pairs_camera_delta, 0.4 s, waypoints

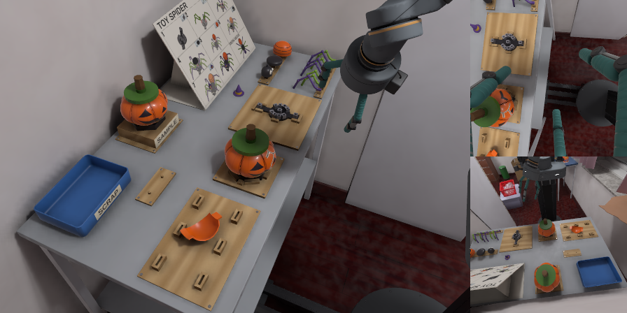R 267 -131 874, 5 28 96, 91 -40 7, 128. Base. Camera 757, 0 -69 -72

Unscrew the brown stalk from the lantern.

position x=-2 y=+0 z=+1 rotation rx=-0.1 ry=+0.2 rz=-0.2 | base forward=+93 left=+0 turn_left=+0.0
